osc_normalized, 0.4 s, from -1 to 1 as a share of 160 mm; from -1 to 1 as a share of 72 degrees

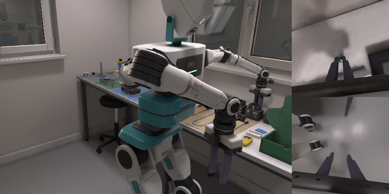R 395 -180 96, 0 0 -100, 91 -41 0, 48. L 232 746 13, 0 0 -100, 95 -30 0, 15. Base. Camera 669 -870 614, -63 71 -32, 75 67 2

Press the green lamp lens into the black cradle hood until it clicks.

[0.000, 0.000, 0.000, 0.000, 0.000, 0.000, 0.24, -0.005, -0.019, 0.287, 0.000, 0.000, 0.000, 0.88, 0.000, 0.000, 0.000]
